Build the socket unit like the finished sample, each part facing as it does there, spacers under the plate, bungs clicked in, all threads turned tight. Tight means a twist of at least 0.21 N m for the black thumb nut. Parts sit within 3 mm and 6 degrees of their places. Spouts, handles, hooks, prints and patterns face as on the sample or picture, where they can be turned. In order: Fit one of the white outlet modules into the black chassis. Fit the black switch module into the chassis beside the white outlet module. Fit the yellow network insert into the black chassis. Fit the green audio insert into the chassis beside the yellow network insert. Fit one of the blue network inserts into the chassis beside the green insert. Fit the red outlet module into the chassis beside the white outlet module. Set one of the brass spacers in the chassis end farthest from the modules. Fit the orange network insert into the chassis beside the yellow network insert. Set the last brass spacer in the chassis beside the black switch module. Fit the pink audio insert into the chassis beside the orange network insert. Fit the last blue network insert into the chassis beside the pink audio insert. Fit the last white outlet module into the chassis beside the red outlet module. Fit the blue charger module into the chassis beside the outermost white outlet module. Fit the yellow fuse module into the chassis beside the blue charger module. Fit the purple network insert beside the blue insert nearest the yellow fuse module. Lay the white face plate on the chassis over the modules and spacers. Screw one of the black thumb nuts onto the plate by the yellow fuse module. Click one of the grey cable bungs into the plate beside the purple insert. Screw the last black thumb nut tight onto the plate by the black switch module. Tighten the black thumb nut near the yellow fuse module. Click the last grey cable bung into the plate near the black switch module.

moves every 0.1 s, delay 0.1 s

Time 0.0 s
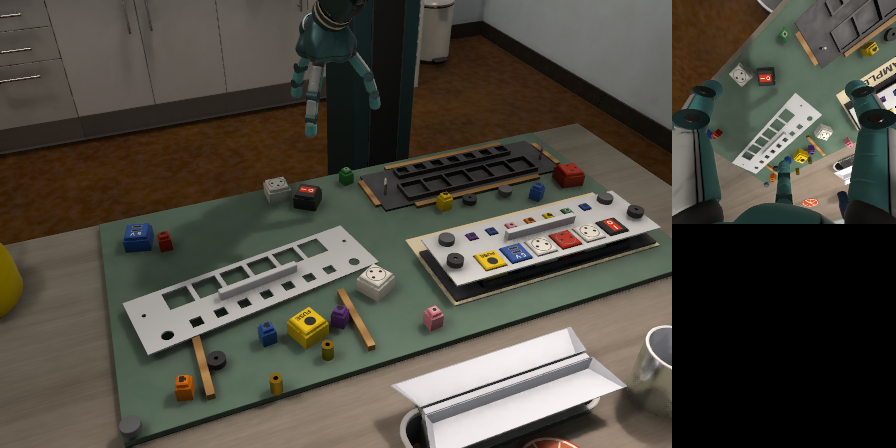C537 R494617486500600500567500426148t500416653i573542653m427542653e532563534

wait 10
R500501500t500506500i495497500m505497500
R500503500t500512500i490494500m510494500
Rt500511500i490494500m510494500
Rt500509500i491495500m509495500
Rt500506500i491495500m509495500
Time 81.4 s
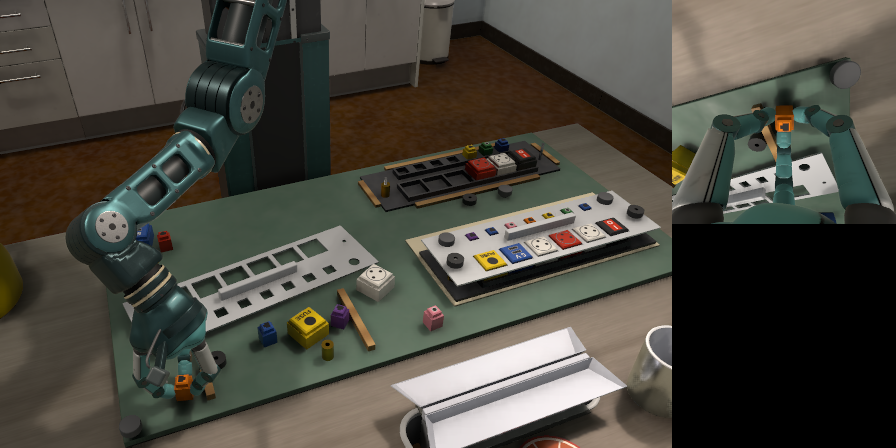C537 R445666380500600500409500541021t500480653i518510654m486508653e460593444

Rt500524485i470483477m526485479
Rt500518491i477487485m518489488
Rt500515492i480488487m514492491
hold
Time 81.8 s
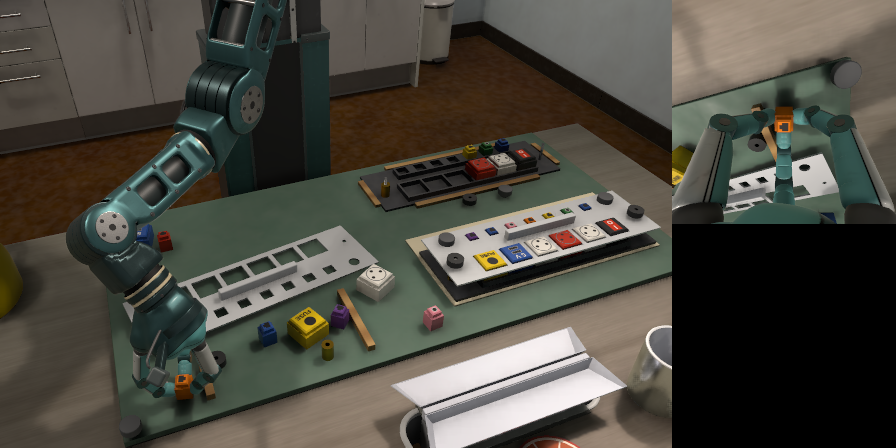C537 R445666380500600500409500541017t500481651i516509651m489506649e460593444

R500498500
R501490501
R504481503500499500500
R515473513500494501500
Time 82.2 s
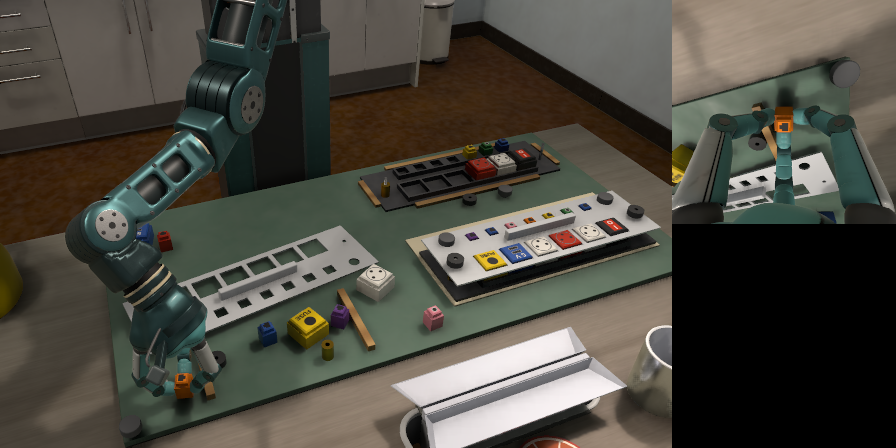C537 R446664380500600500409500541017t500481651i516509651m489506649e460594445

R528472526500489501500
R541481538499484500500t500518490i477486484m517490489
R549493545499482500500t500521489i474484482m519488487
R552500548499481500500t500523487i472482479m522487485
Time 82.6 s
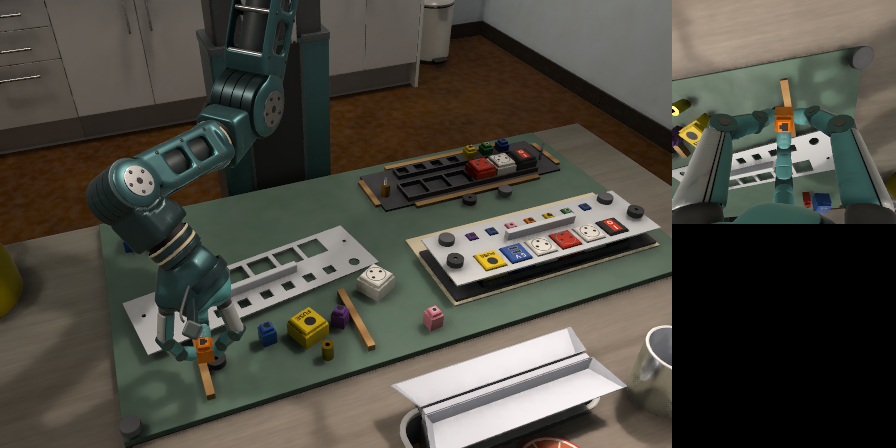C537 R458655391499600498403500526017t500481651i516509651m489506649e470602459

R552501547499480499500i472482479
R551500547498480499500i472482479
R551500547498481498500i472482479
R551501547499481498500i472482479m521487485
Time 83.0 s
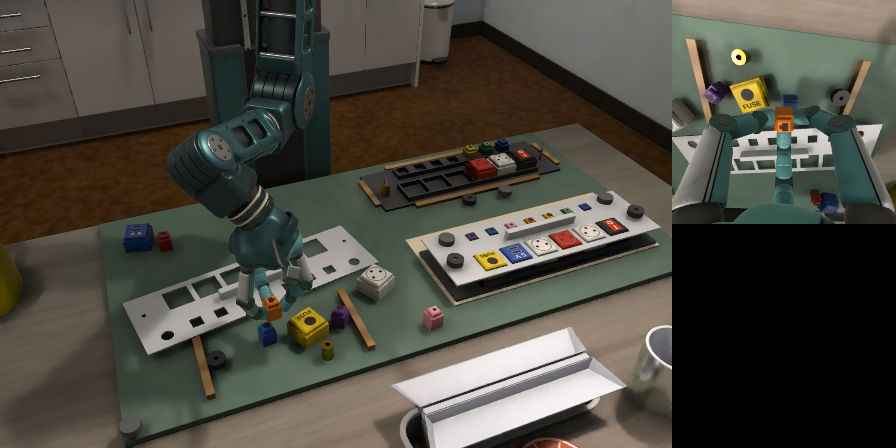C537 R477655408500600496400500502017t500481651i516509651m489506649e478606473

R551501546501480498500i472482479m521487485
R551500547501480498500i472482479m521487485
R550500547502481498500i472482478m521487485
R549500548503481498500i472482479
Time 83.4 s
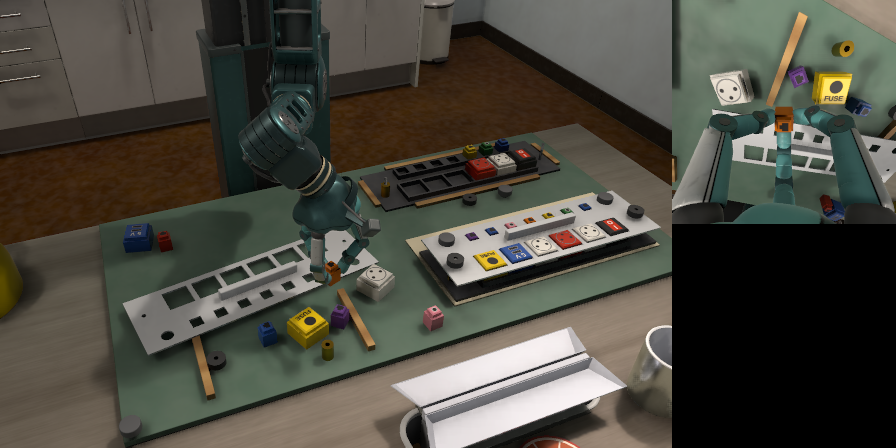C537 R498655427503600495403501474017t500481651i516509651m489506649e482607490

R547500549503481498500i472481479
R546501552503481498500i472481479m521487486
R544501553502481498500i472481479m521487486
R542500555502481498500i472481479m521487486
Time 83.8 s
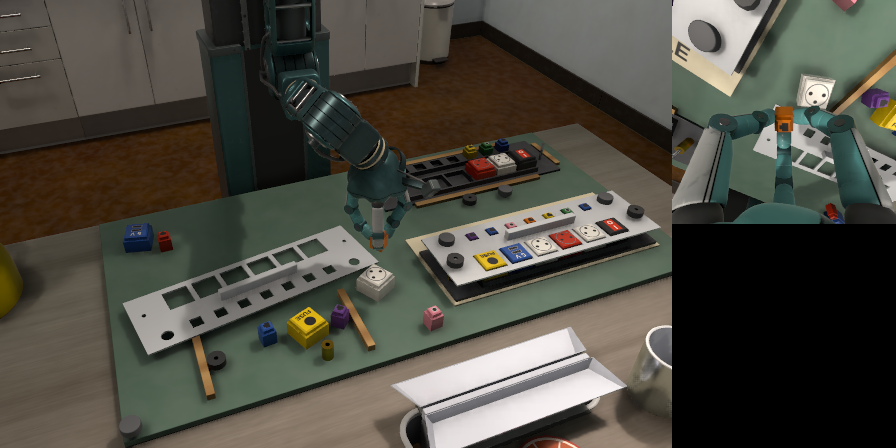C537 R517655447505600499414504449017t500481651i516509651m489506649e477606500

R539500557502481498500i472481478m521487485
R537500558501481498500i472481478m521487485
R535501560501481498500i472481478m521487485
R533500561501481498500t500523486i472481478m520487485
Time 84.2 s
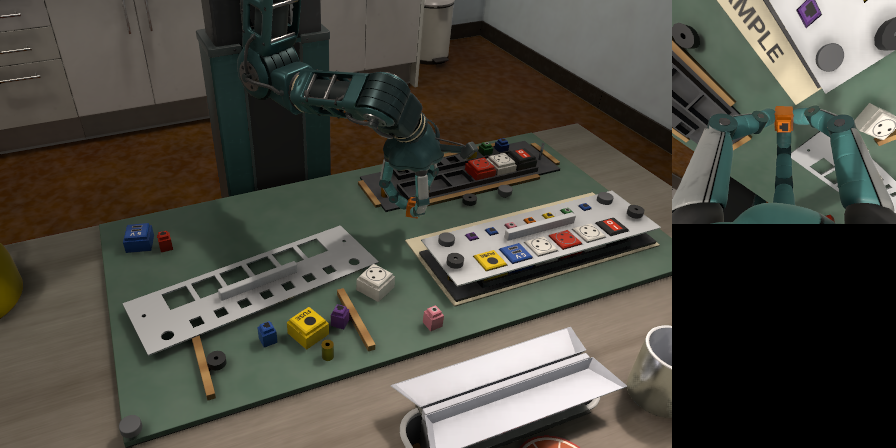C537 R533655470505600502431505428017t500481651i516509651m489506649e468605498

R531500562501482498500i472481478m520487486
R530500563500482498500i472481478m520487486
R530500564500481498500i472480478m520487486
R529500564500480498500i472480478m520487486
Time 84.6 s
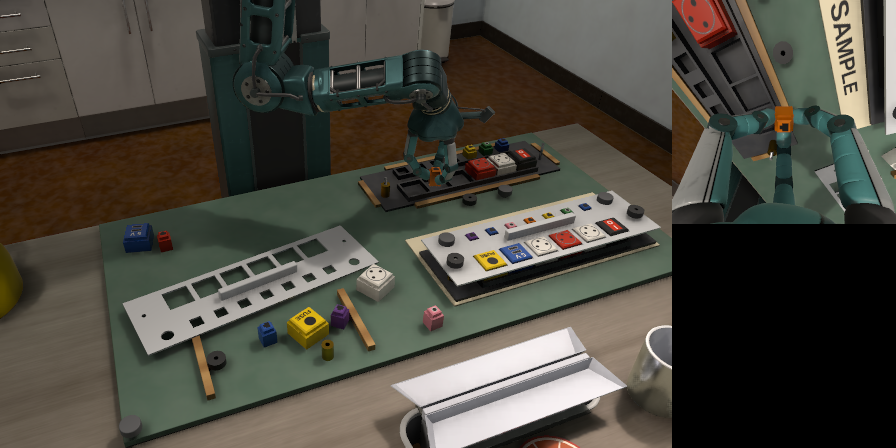C537 R546655495506600503452505412016t500482650i516509651m489506649e469606488

R529501564500481498500i472480478m520487486
R525507557500483498500i472480478m520487486
R521512546501486499500i472480478m520487486
R512516527501492499500i472480478
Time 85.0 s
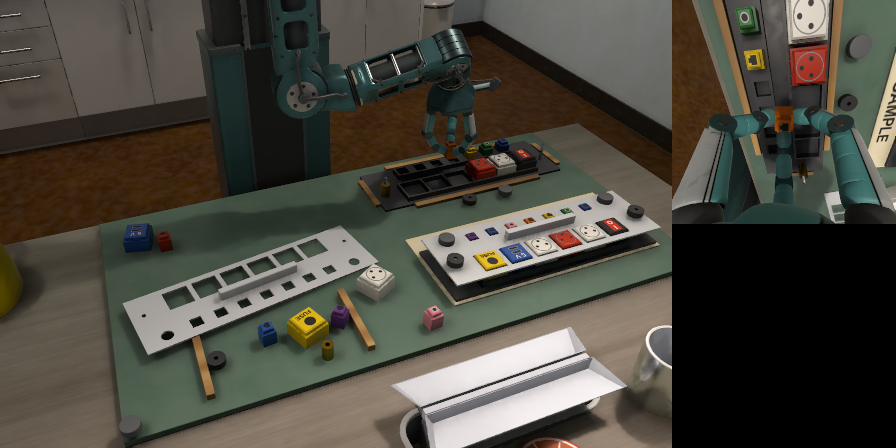C537 R557656519508600503477504403016t500482650i516509651m489506649e484607487

R506516511i472480478m520487487
R501511501i472480478m520487487
R501504499501500500500t501518491i478483484m513491492
Rt501516492i481484486m511492494
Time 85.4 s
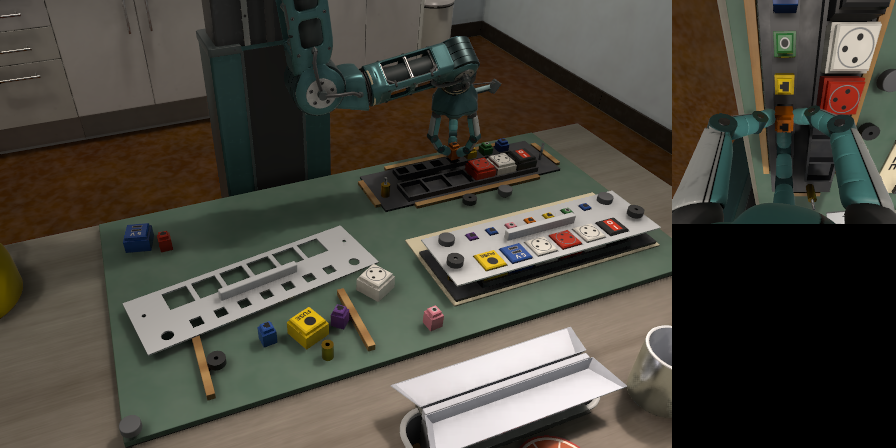C537 R560662527508600504484505401017t500482650i516509651m489506650e489607488

Ri481484486m511492494
Ri481484486m511492493
Ri481484486m512492493
Ri481484486m512492493
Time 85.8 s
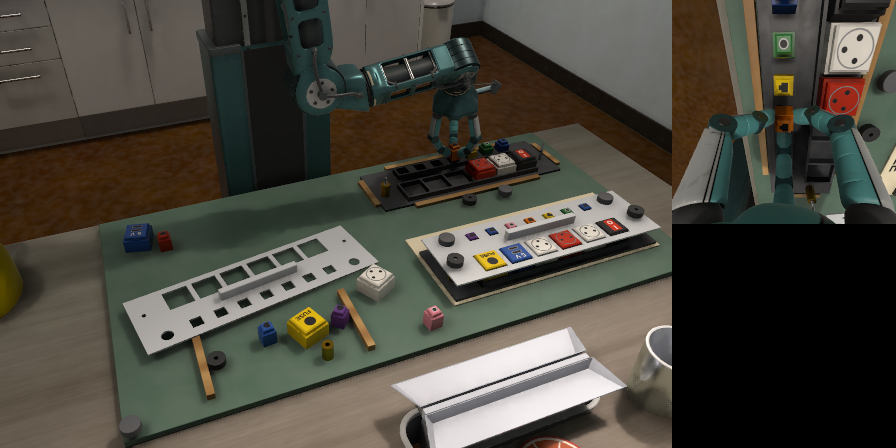C537 R560662526508600504484506401017t500481651i516509651m488507650e489607488

Ri481484486m511492493
Ri481484486m511492493
R500501500498500502500i481483486m511492493
R500502500497500504500i481483486m511492493
R500505500i481483486m511492493
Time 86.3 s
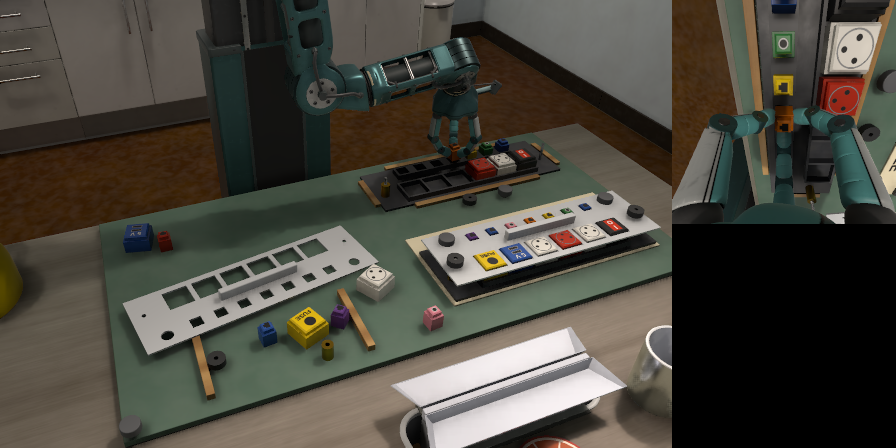C537 R560662526507600504484505401017t500481651i516509651m488507650e490607488

R500509500499500502500i481483486m511492493
R499512500i481483485m511492493
R499513500t501518490i479482484m512491492
R499511499t501521489i476481482m515490491
